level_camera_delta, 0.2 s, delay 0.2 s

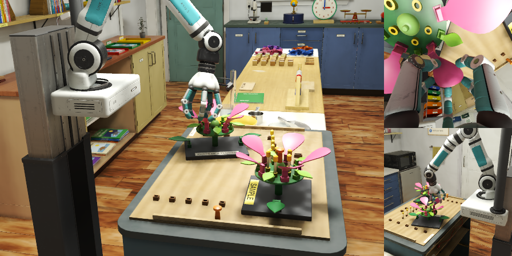R 12 466 1456, -17 95 -27, -50 -32 -80, 59, tips 0 -37 146, 36 -12 146, 22 31 146, -22 30 146, -36 -12 146. Base. Camera 634, -1 33 94, 100 3 0

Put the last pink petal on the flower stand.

R500507500500500500498t500500500i499501499m498498500r501498499l501501499 B500500500
